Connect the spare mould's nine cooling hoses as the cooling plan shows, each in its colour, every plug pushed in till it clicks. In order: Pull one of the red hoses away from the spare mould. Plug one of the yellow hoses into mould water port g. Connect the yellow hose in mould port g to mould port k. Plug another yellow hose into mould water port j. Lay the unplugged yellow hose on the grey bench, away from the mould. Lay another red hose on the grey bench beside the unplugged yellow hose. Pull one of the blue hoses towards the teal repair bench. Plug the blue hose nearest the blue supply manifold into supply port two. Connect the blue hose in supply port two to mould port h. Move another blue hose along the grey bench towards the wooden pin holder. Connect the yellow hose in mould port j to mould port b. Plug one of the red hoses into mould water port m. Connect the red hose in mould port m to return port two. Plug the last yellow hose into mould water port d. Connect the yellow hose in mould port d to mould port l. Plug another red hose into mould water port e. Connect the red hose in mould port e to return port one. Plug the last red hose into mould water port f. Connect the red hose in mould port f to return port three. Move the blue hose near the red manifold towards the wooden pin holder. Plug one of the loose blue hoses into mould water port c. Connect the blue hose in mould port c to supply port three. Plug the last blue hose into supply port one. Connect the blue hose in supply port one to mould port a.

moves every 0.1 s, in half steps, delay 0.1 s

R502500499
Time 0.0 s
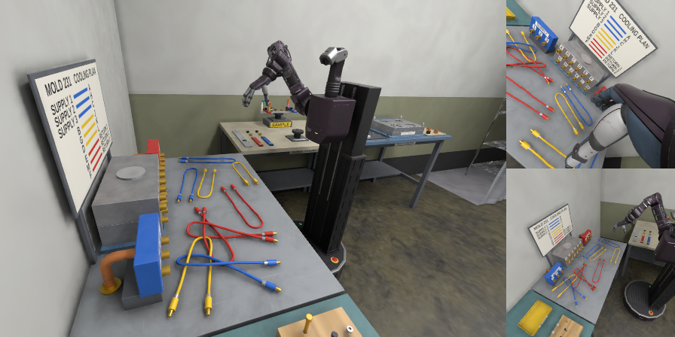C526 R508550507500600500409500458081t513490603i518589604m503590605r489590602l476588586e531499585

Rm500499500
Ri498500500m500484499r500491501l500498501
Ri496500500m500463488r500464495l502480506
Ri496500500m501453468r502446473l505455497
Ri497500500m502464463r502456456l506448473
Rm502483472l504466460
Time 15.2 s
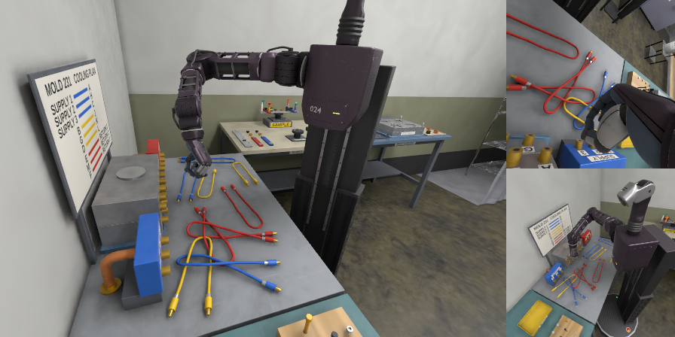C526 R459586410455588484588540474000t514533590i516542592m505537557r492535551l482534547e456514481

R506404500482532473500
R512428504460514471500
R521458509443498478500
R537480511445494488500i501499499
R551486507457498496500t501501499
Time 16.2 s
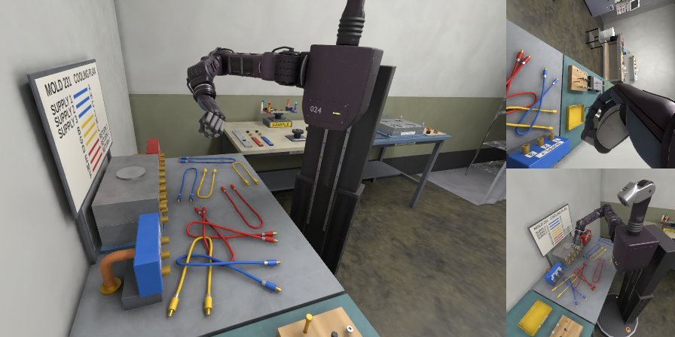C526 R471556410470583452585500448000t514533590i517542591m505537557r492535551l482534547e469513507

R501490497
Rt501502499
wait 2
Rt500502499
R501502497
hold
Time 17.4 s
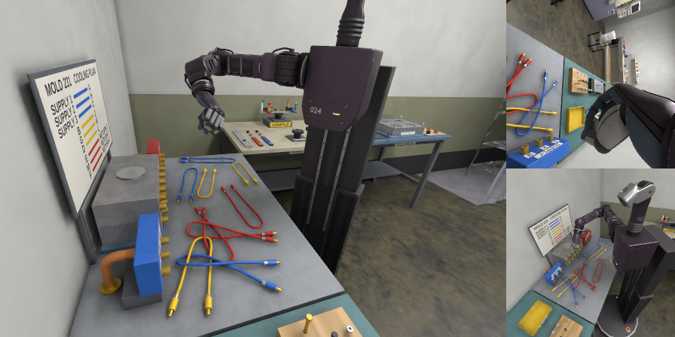C526 R470556410473584454588502452000t514533590i517542591m505537557r492535551l482534547e468513505

R474614485531464502500t500490502i499513501m500500505r500500503e447500414
R473624483534460503500t500493501i498510500e446500397
R473624483533460506500
R474624485532462508500t500499499r500500501
R477626486532462510500r500499501
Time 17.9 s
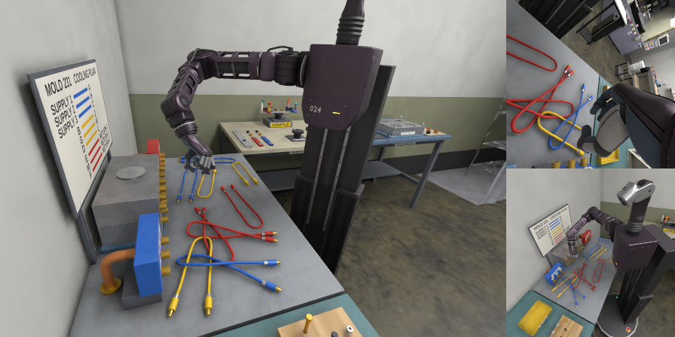C526 R463588407483594472598513487011t514523591i514556591m505537563r492535554l482533549e456514482

R477624486530464514500
R477622486528464514500e503554382
R479614487524468516500e514556388
R482604488520472518500
R488582492515480515500
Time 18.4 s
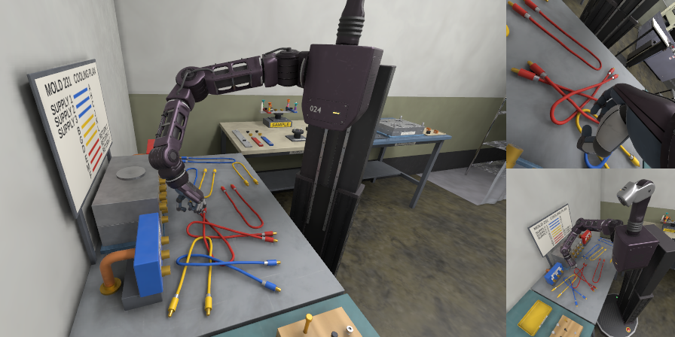C526 R456621404479597490595523523012t514523590i514557591m505537563r492534555l482533549e454527450

R494558496509488511500
R497528499503494507500
R502508499
hold
R503498501
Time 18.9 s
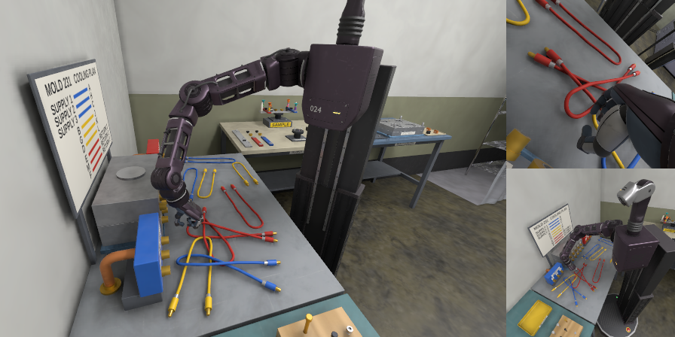C526 R455631403473596494590527533012t514523590i514557591m505537563r492534555l482533549e459536439

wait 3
R501498502
hold
R503498501
hold
hold
R499514513505498507500
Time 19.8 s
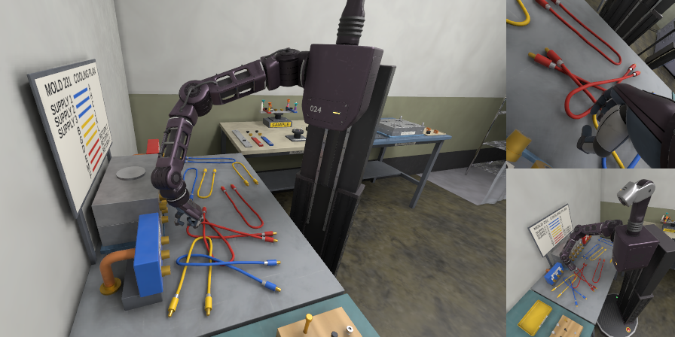C526 R454631403473596494590527533012t514523590i514557591m505537563r492534555l482533549e459536440

R495530524510496513500
R496538526510494513500
R497536519508496510500
R500534511
R502528504
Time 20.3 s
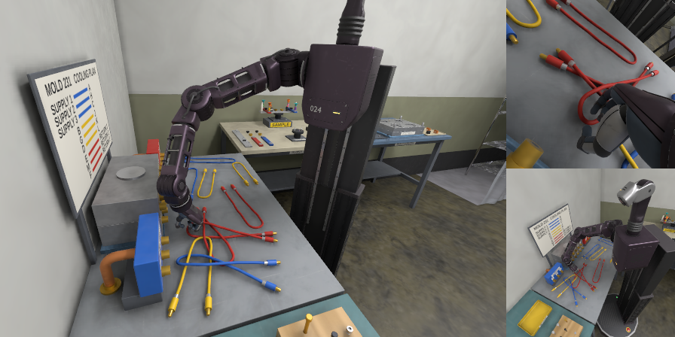C526 R453638408466594499587532537012t514523590i514557591m505537563r492534555l482533549e461540438

R503516501
hold
R502500499i500499500
hold
hold
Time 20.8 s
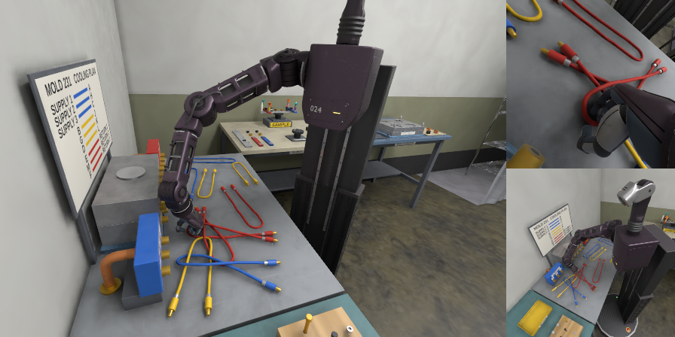C526 R453642409465594500587532538012t514523590i514557591m505537563r492534555l482533549e463543437

hold
hold
Rt500505500i500495500
hold
hold
Ri500495500
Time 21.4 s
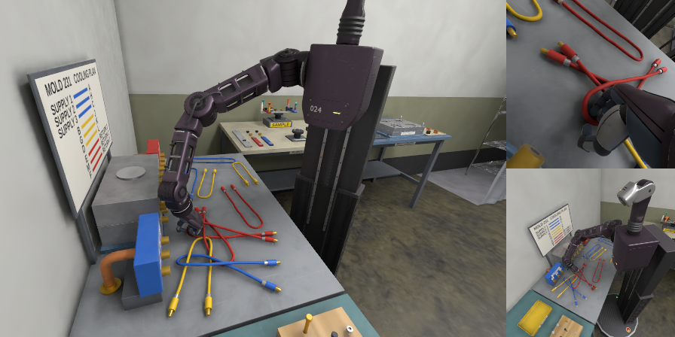C526 R453642409465594500587532538007t514526590i515553592m505537563r492534555l482533549e463543437

Ri500495500
Rt500501500
Rt500496500i500495500
Ri501495500
Ri501495499
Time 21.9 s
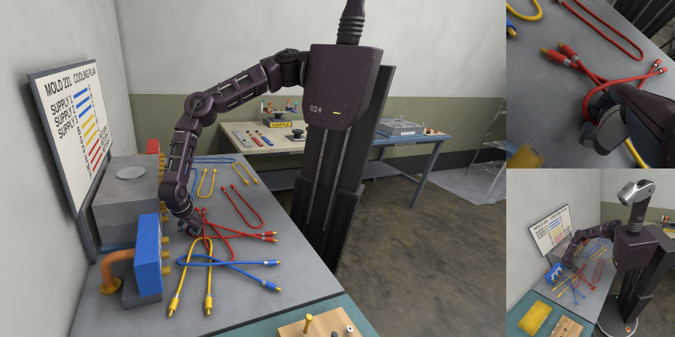C526 R453642409465594500587532538002t514528590i515548592m505537563r492534555l482533549e463543437

Ri501495499
Ri500495498
hold
Rt500502499i500498498
Rt500507498i501494496m500500498r500500499l501500499
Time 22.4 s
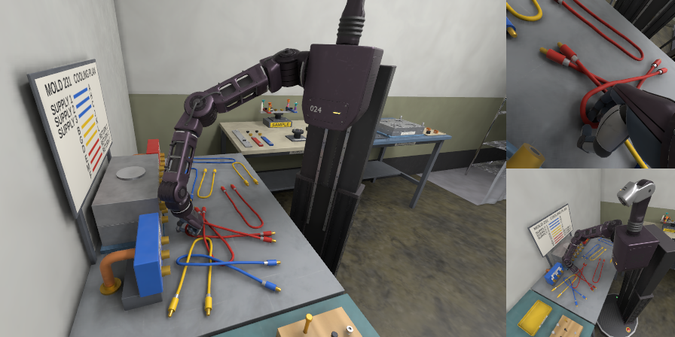C526 R453642408465594500587532538004t514524590i516543592m505537563r492534555l482533549e463543437

Rt501510496i502491494m500500497r500500497l501500498
Rt501511496i502490493
Ri502489493m500500497l500500498
R503486501t501511495m500500497r500500498l500500498
R504472500502502499500i502488492r500500498e486474504
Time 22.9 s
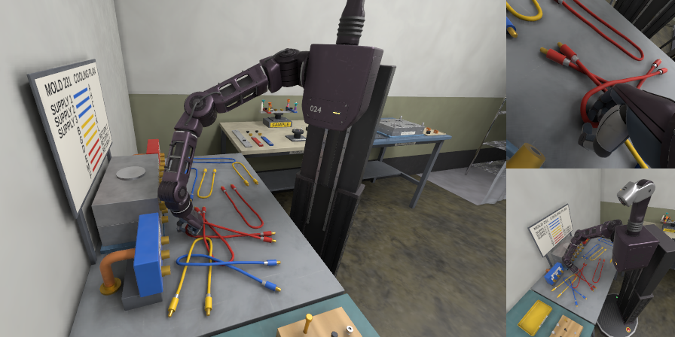C526 R453642409465594500587532538002t515526590i516543592m505537559r492534552l482533547e463543437

R506454500504510494500m500500497r500500498l501501498e483466507
R506440500505520487500r500500498e482466514
R509432501506524482500m500500497r500500498l500500498e481466521
R510430502505526481500r500500498l500500498e481468527
R510428502504528479500m500500498r500501498e483470527
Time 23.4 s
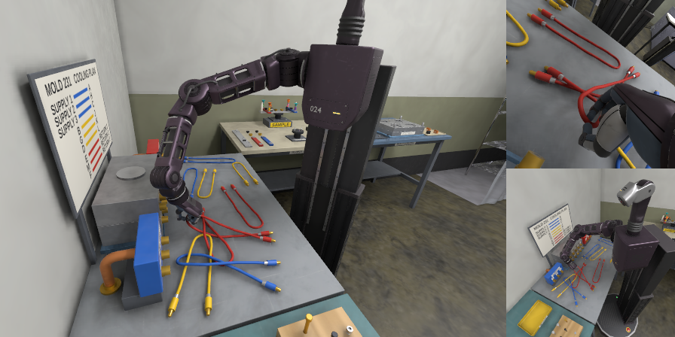C526 R454628409475596507594523526002t514526591i516543592m506537555r492534549l482534544e458535440

R509428501504530479500m500501498l500501499e486470530
R509430501503532481500e486470530
R509428501502534484500r499501499
R512428502501534487500
R512430502500536489500
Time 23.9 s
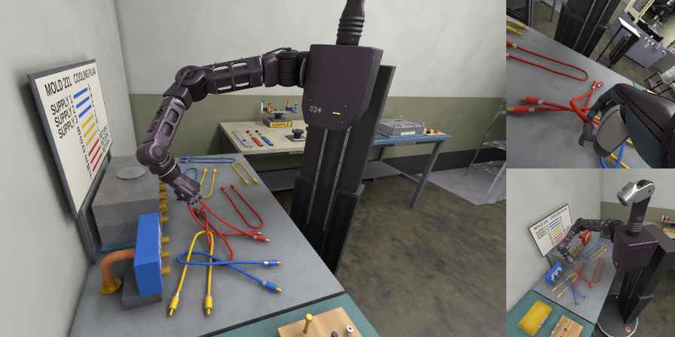C526 R457610409494599514600506498002t514526591i516543592m506538552r492535547l482535543e454526448

R512430502501540491500r500501499
R510430502500542494500
R511428500498544496500e498464564
R512426502499546498500e502462566
R512420502497548499500e507468569
